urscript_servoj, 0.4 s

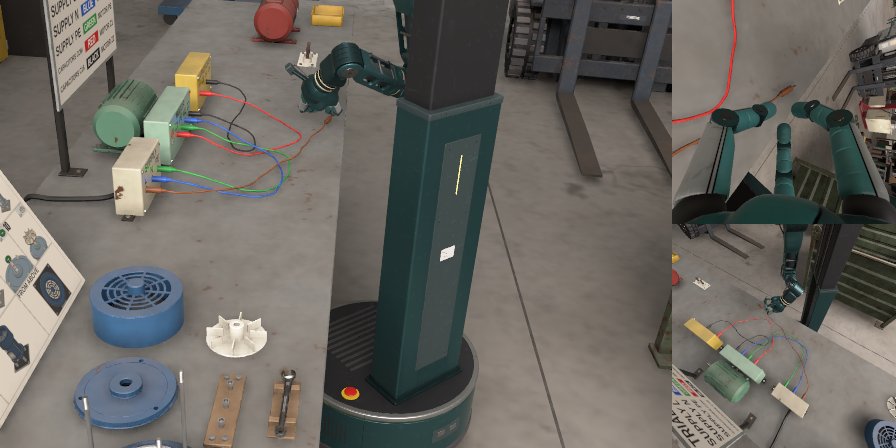R joints -91 -23 140 -43 -101 163, 235 92 83, 58 -51 -63, -34 -86 38, 22, tips 0 -20 153, 17 10 153, -17 10 153. Torso joints 713. Base. Camera -1280 1260 815, 67 -55 -49, -61 -79 5
servoj([-1.5969, -0.4005, 2.4394, -0.7549, -1.7699, 2.8405])
rq_move(216)
set_thumb([0.000, -0.020, 0.153])
set_index([0.017, 0.010, 0.153])
set_middle([-0.017, 0.010, 0.153])
set_torso([0.713])
set_base([0.000, 0.000, 0.0000])

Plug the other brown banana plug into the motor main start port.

servoj([-1.4897, -0.4400, 2.3883, -0.7151, -1.6774, 2.8670])
rq_move(215)
set_thumb([0.000, -0.020, 0.152])
set_base([0.000, 0.000, -0.0006])
